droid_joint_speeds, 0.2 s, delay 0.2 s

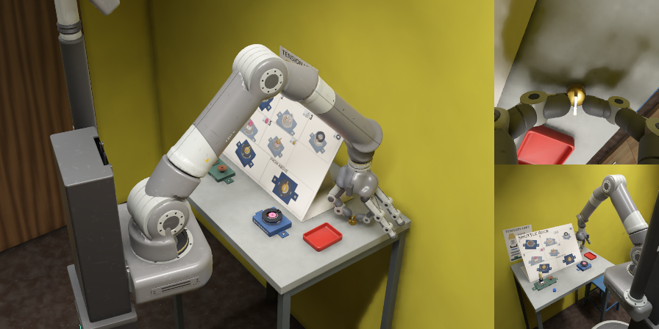R joints -10 38 -4 99 -10 51 41, 620 77 870, -1 0 -100, 66 -75 0, 11, tips 0 -19 158, 30 124 157, 0 16 160, -30 125 157. Torso joints 743. Camera -224 -1346 2263, 28 75 -60, 94 -35 0

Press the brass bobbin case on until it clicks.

[0.00, 0.01, 0.00, -0.01, 0.00, 0.00, 0.00, 0.99, 0.000, 0.000, 0.000, 0.000, 0.000, 0.000, 0.000, -0.007, -0.004, 0.000, 0.000, 0.000, 0.000]
